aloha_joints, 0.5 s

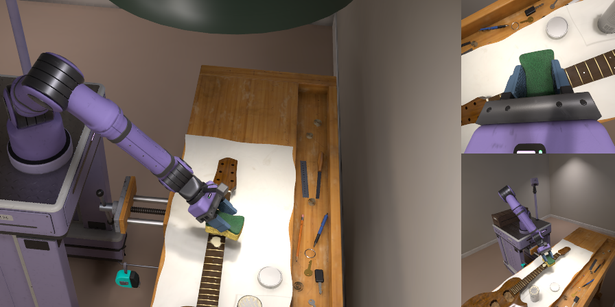R joints 59 43 41 122 -162 27 -45, 823 -320 120, 74 -17 -65, -23 -97 0, 45. Camera 895 -1431 1484, -4 71 -71, 99 10 3
[1.027, 0.753, 0.723, 2.131, -2.827, 0.470, -0.778, 0.48]

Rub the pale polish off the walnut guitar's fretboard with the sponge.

[1.302, 0.899, 0.948, 2.099, -2.855, 0.299, -1.135, 0.47]
